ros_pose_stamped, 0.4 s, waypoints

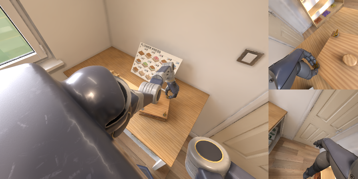R 421 -256 1134, 0 0 -100, 100 0 0, 96, tips 15 -12 123, 21 106 124, 4 106 125, -13 107 122, -28 104 102. L 575 368 890, -6 19 -98, -27 94 20, 16, tips 15 -32 124, 24 -62 126, 6 -62 125, -10 -40 66, -21 -39 60. Base. Head 58 50. Camera 76 66 1586, 34 54 -77, 85 -53 0
right_pose: {position: {x: 0.4210, y: -0.2565, z: 1.1344}, orientation: {x: -0.707, y: -0.707, z: 0.001, w: 0.001}}
right_gripper: {position: 0.0960}
right_thumb: {thumb_x: 0.0149, thumb_y: -0.0120, thumb_z: 0.1231}
right_index: {index_x: 0.0211, index_y: 0.1056, index_z: 0.1242}
right_middle: {middle_x: 0.0039, middle_y: 0.1063, middle_z: 0.1253}
right_ring: {ring_x: -0.0125, ring_y: 0.1067, ring_z: 0.1216}
right_little: {little_x: -0.0282, little_y: 0.1044, little_z: 0.1022}
left_pose: {position: {x: 0.5751, y: 0.3683, z: 0.8902}, orientation: {x: 0.137, y: -0.986, z: -0.098, w: 0.015}}
left_gripper: {position: 0.0158}
left_thumb: {thumb_x: 0.0151, thumb_y: -0.0316, thumb_z: 0.1244}
left_index: {index_x: 0.0238, index_y: -0.0624, index_z: 0.1256}
left_middle: {middle_x: 0.0061, middle_y: -0.0624, middle_z: 0.1251}
left_ring: {ring_x: -0.0096, ring_y: -0.0397, ring_z: 0.0657}
left_little: {little_x: -0.0215, little_y: -0.0393, little_z: 0.0596}
base: {forward: 0.0000, left: 0.0000, turn_left: 0.000}
head: {pan: 1.010, tilt: 0.873}

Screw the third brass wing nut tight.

right_pose: {position: {x: 0.4209, y: -0.2563, z: 1.1346}, orientation: {x: -0.707, y: -0.707, z: 0.001, w: 0.001}}
left_pose: {position: {x: 0.5738, y: 0.3698, z: 0.9047}, orientation: {x: 0.430, y: -0.897, z: -0.091, w: 0.043}}
left_thumb: {thumb_x: 0.0151, thumb_y: -0.0306, thumb_z: 0.1244}
left_index: {index_x: 0.0237, index_y: -0.0619, index_z: 0.1252}
left_middle: {middle_x: 0.0061, middle_y: -0.0626, middle_z: 0.1252}
left_ring: {ring_x: -0.0096, ring_y: -0.0397, ring_z: 0.0653}
left_little: {little_x: -0.0212, little_y: -0.0393, little_z: 0.0591}
base: {forward: -0.0002, left: 0.0000, turn_left: 0.000}
